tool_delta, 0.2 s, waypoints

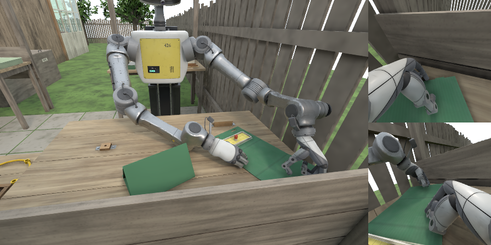R 244 459 511, 75 62 23, 46 -23 -86, 0, tips 22 47 87, 19 50 134, 7 47 80, -11 44 71. L 380 447 392, -42 88 -21, -69 -16 70, 26, tips 15 -22 122, 16 -82 124, 7 -47 80, -11 -44 71. Base. Camera 471, 0 50 86, 100 -1 0

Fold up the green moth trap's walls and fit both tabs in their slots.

R488496509501498501500t500500500i498503501m500500500 L506505490501501500485t500500500i501510497m500500500r500500500 B500500500
